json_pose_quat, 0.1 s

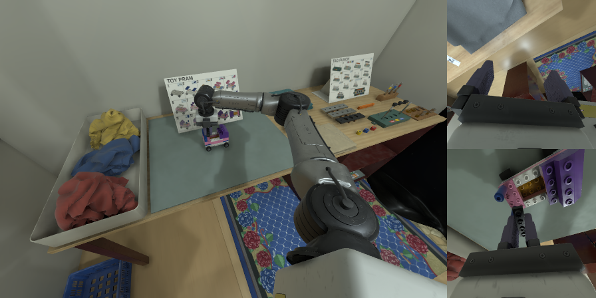R 460 -563 133, 1 0 -100, -91 -41 0, 15. L 366 446 307, 0 0 -100, 0 -100 0, 94. Head -69 47. Camera 189 -74 599, 25 -63 -73, -93 -36 0
{"right": {"position": [0.460, -0.563, 0.133], "rotation": [0.001, -0.840, 0.542, -0.002], "gripper": 0.015}, "left": {"position": [0.366, 0.446, 0.307], "rotation": [0.000, -1.000, 0.000, 0.000], "gripper": 0.094}, "head": [-1.198, 0.821]}

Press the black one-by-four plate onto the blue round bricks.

{"right": {"position": [0.483, -0.571, 0.129], "rotation": [-0.001, -0.893, 0.450, -0.006], "gripper": 0.007}}
